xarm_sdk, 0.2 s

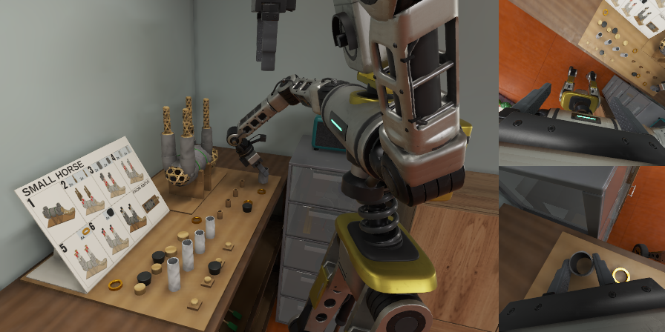R 193 -624 59, -59 -18 -79, -30 95 0, 40. L 274 56 582, 0 0 -100, 0 -100 0, 110. Base. Camera 333 674 648, -6 -92 -40, -100 5 3
right.set_servo_cartesian([192.6, -623.9, 58.5, 179.8, -37.9, -162.6])
right.set_gripper_position(309)
left.set_servo_cartesian([274.3, 55.5, 581.8, 179.9, 0.0, 0.0])
left.set_gripper_position(850)
base.move(0.0, 0.0, 0.0)

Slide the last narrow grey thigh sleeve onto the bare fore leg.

right.set_servo_cartesian([193.9, -625.6, 96.9, 179.9, -37.9, -161.6])
right.set_gripper_position(289)
left.set_servo_cartesian([273.8, 55.8, 581.9, 179.9, 0.0, 0.0])
